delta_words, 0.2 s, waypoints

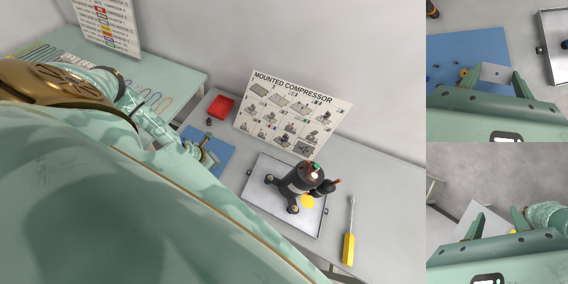R 579 428 -209, 9 93 -35, -96 -1 -28, 55. L -3 668 319, 42 85 33, 62 0 -78, 66. Base. Head 44 59. Camera 749, 0 86 51, 100 0 0

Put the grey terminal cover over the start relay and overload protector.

R right 0 L up 18 tipaway 0 close 10 E499500
